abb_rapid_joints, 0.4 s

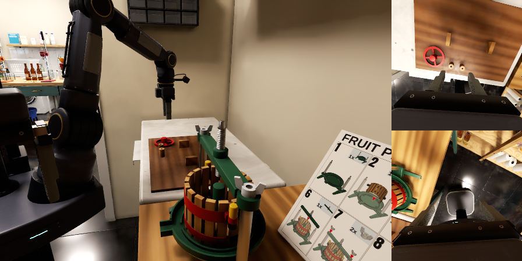R joints -35 35 5 74 -18 85 44, 445 26 279, 0 0 -100, 0 -100 0, 110. L joints 17 -9 -85 98 -4 63 -34, -41 575 187, 1 0 -100, 92 -39 1, 55. Torso joints 533. Base. Camera 731 68 436, -71 62 -33, 65 76 1
T_ROB_R: MoveAbsJ [-35.1,35.4,5.4,73.7,-18.4,84.7,43.8], vmax, fine, tool0;
T_ROB_R: g_MoveTo 110.0;
T_ROB_L: MoveAbsJ [16.7,-8.8,-84.6,98.3,-4.5,63.1,-34.3], vmax, fine, tool0;
T_ROB_L: g_MoveTo 55.0;
Set_torso [533.2];
Set_base [0.0,0.0,0.0];

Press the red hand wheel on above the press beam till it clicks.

T_ROB_R: MoveAbsJ [-35.2,35.4,5.4,73.6,-18.5,84.8,43.9], vmax, fine, tool0;
T_ROB_L: MoveAbsJ [-5.4,-18.8,-105.0,93.7,-14.8,61.8,-27.8], vmax, fine, tool0;
Set_base [0.0,-0.1,0.0];
